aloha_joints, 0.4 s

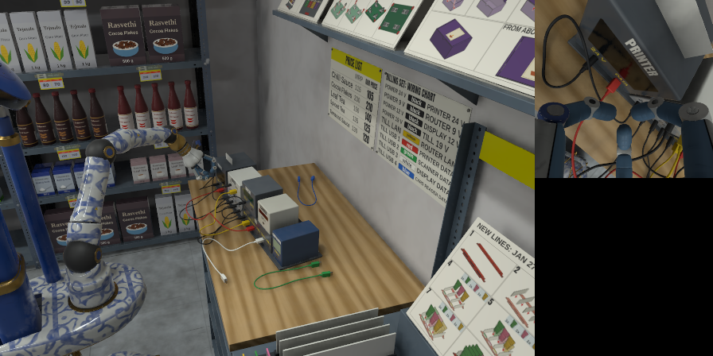R joints -61 36 -30 73 -14 53 118, 596 333 966, 58 -12 -81, 22 -93 30, 20, tips 0 -18 133, 16 9 132, -15 9 132. Torso joints 398. Base. Camera 143 -1236 1790, 37 81 -46, 90 -43 -2
[-1.064, 0.620, -0.517, 1.269, -0.240, 0.919, 2.053, 0.14, 0.000, -0.018, 0.133, 0.016, 0.009, 0.132, -0.015, 0.009, 0.132, 0.398, 0.000, 0.000, 0.000]

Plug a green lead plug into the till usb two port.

[-1.069, 0.624, -0.523, 1.278, -0.237, 0.908, 2.056, 0.14, 0.000, -0.018, 0.133, 0.016, 0.009, 0.132, -0.015, 0.009, 0.132, 0.441, 0.000, 0.000, 0.000]
